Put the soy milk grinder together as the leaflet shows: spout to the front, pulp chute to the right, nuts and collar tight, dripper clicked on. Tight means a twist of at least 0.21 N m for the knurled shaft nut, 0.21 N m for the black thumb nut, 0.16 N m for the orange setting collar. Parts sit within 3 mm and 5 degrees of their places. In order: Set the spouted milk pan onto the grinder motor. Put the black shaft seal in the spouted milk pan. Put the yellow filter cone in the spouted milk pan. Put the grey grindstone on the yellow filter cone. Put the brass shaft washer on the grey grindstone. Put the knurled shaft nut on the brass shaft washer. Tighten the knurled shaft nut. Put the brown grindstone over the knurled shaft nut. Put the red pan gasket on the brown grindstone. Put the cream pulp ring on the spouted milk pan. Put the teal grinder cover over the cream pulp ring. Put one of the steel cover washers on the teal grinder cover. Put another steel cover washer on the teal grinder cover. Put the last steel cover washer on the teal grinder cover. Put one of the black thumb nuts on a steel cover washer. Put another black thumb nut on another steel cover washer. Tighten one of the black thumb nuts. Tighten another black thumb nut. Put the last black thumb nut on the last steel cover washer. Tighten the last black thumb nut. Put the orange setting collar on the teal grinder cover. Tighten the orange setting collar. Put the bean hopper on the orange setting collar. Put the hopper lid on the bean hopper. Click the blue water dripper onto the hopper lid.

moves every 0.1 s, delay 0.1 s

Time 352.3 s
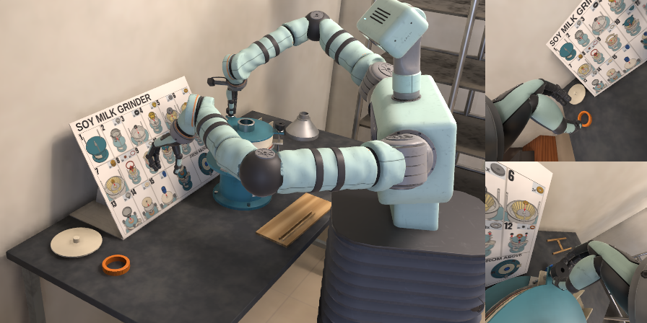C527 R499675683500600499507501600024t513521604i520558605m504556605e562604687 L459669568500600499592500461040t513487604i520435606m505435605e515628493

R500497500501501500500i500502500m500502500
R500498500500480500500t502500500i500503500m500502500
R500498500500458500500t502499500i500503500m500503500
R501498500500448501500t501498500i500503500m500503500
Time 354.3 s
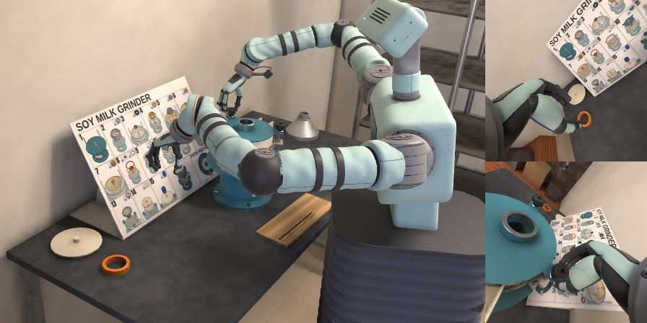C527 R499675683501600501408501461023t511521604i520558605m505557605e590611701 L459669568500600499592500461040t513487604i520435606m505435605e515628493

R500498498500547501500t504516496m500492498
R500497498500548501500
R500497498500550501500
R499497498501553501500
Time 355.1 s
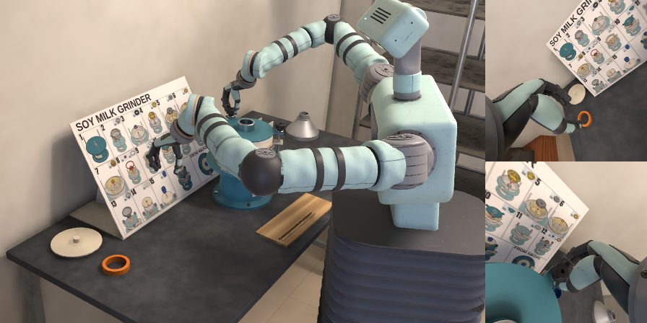C527 R499675683500600498459501591023t511520605i520556605m505556605e571607694 L459669568500600499592500461040t513487604i520435606m505435605e515628493

R500496499502542499500t502507498i499497499m500498499
R499496499501523499500t499500500i501500500m500501500
R500496499501511500500t500499500i501501500m500501500
R501497499501506500500t501499500i500502500m500501500
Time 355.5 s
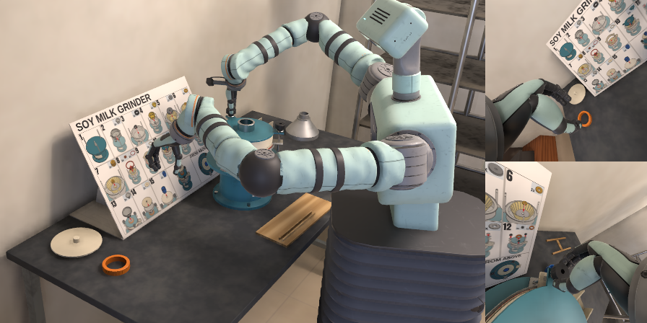C527 R499675683500600500509500600026t510519605i521557605m505557605e562605687 L459669568500600499592499461040t513487604i520435606m505435605e515628493

R500498499500487500500t501498500i500503500m500502500
R500498499500462500500t501497500i500504500m500504500
R501498500500449500500t502497500i500504500m500505500
R501498500500446500500t502498500m500504499e539508521
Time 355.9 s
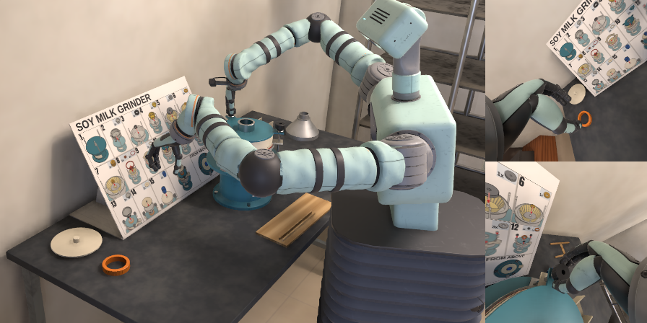C527 R498674683501600500475500597032t511516605i521561605m505561606e571608694 L459669568500600499592499461040t513487604i520435606m505435605e515628493

R501499500500445501500t501500500i499501500m500502500
R501499498499445501500
R501499498499446500500m500499500
R501498499499448500500
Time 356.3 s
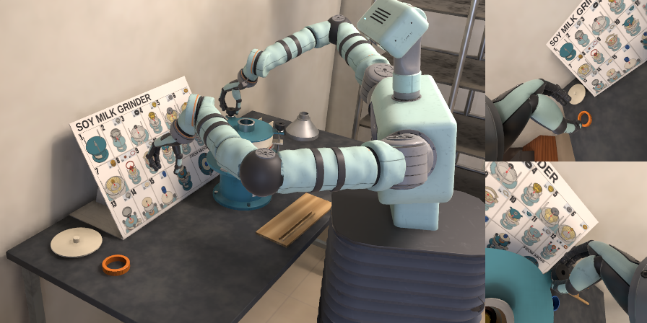C527 R498675683501600500412501547035t512516605i520563605m505563605e587610700 L459669568500600499592500461040t513487604i520435606m505435605e515628493

R501498499499450500500
R501498499499453501500
R501498500499454501500t500504500i500496500m500497500
R500498500499451500500t500505500i500495500m500495500
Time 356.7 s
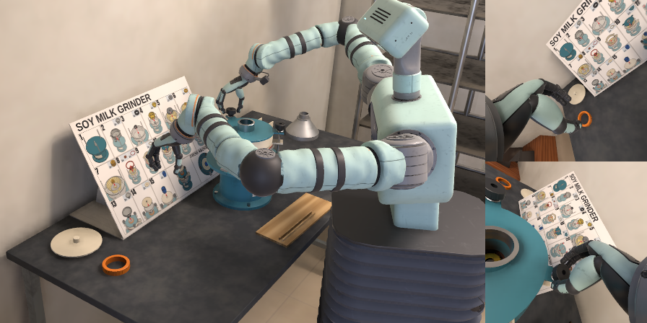C527 R499675683501600501403501475034t512516605i520562605m505563605e590612701 L459669568500600499592500461040t513487604i520435606m505435605e515628493

R500498498498450500500t500505500i500494500
R500497497498464501500t501500500i500494500m500495500
R500497498499480501500i500499500m500495500
R501498498499491500500m500495500
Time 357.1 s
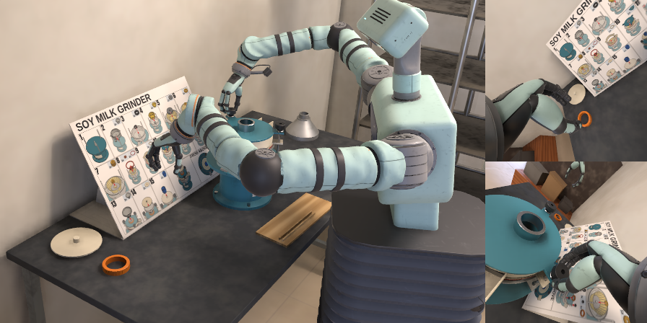C527 R498674683500600500435500424027t513518605i520557606m505557605e583616701 L459669568500600499592499461040t513487604i520435606m505435605e515628493

Rt500505499i500496499m500499499
Rt500511498i500493499m500498499
Rt500512498
R501498498500506500500t501513497i499493498m500495498
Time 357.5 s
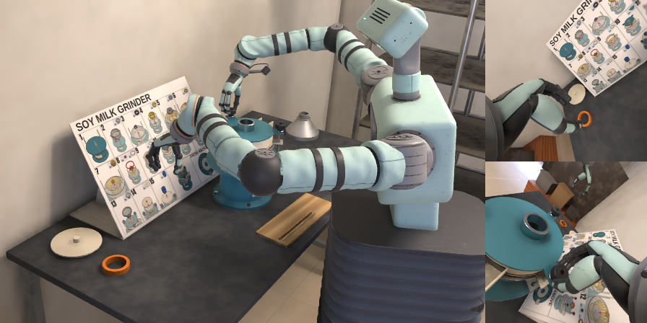C527 R498674683500600500439499421025t513518605i520556606m505556605e582617701 L459669568500600499592500461040t513487604i520435606m505435605e515628493

R501498499501526499500
R501499499501544499500t502514497
R502498499501549500500t502514497i498493498m500495498
R502498499500547501500t503516496i498492498m500494498
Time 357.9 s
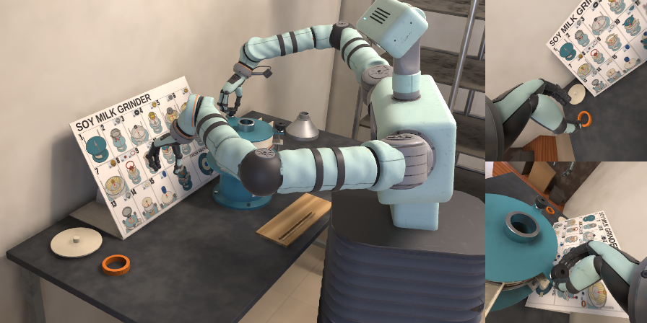C527 R498675683501600501410502456024t512519604i520556605m505556605e590612701 L459669568500600499592500461040t513487604i520435606m505435605e515628493

R501498499500546501500t504516496i498491498m500492498e501491498
R501498499500547501500m499492497
R500498498501549501500i499490497
R500498499501553501500
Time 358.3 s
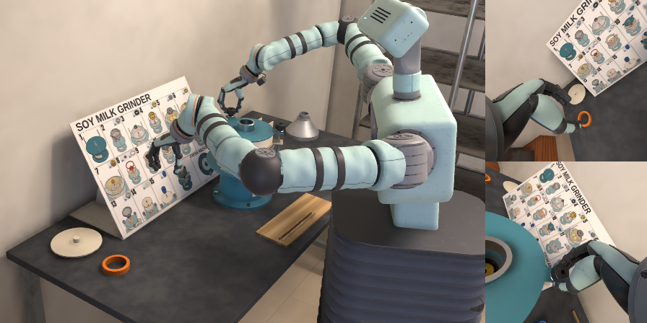C527 R499675683501600499403501526023t512520604i520556606m505556605e588610700 L459669568500600499592499461040t513487604i520435606m505435605e515628493

R501498499501555501500
R501497499501555500500e457493484
R500497499501555499500
R501497498501555499500
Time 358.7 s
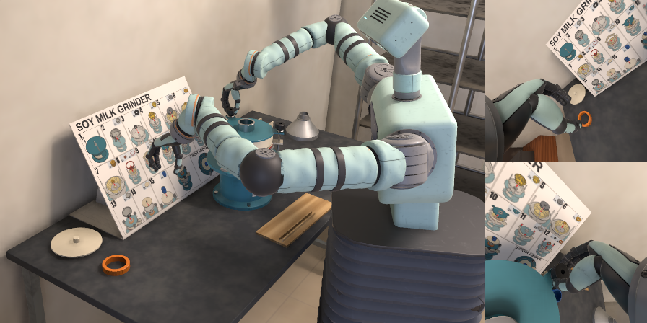C527 R499675683500600499453501588023t512520604i521555605m504555605e572607694 L459669568500600499592499461040t513487604i520435606m505435605e515629493

R501497498502547500500t502509498i499495499m500497499
R500497498502528499500t500501500i500499500m500499500
R501497499501513499500t500499500i500501500m500501500
R501497499500507500500t501499500i500502500m500501500
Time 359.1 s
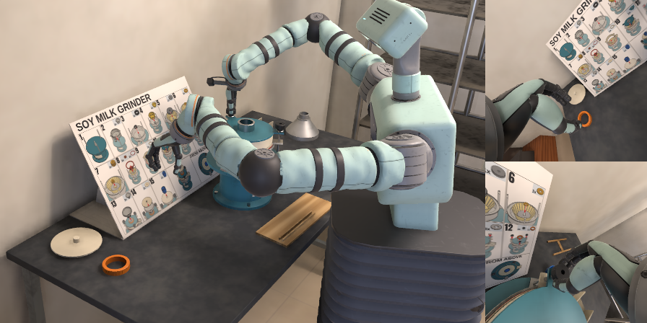C527 R499675683500600500508500600025t511519604i521556606m504556605e562605688 L459669568500600499592499461040t513487604i520435606m505435605e515628493

R501498499500494500500t501498500i500502500m500502500
R501498499500470499500t501498500i500503500m500502500
R501498499500452500500t501496500i500503500m500504500
R501498499500446501500t501498500m500503499
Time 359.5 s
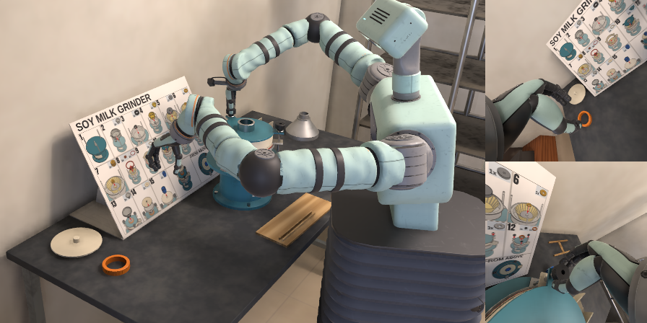C527 R498674683501600500481500598030t512516604i521559606m504559605e570608693 L459669568500600499592499461040t513487604i520435606m505435605e515628493

R501499499500445500500i500503500e540505518
R501499499500445500500t500501500
R500498499499446500500t500501500m501501501
R501499499499448500500i499500500
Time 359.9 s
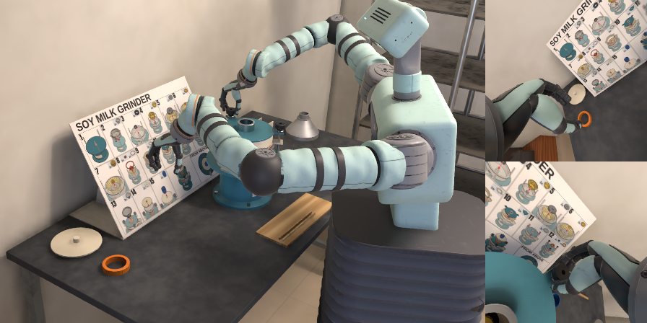C527 R499675683501600500415501552034t512515604i521562606m504562604e586610700 L459669568500600499592500461040t513487604i520435606m505435605e515628493

R501499499499450501500
R501498500499452501500
R501498500499454500500t500502500i500497500m500498500
R500498500499452500500t500505500i500494500m500494500
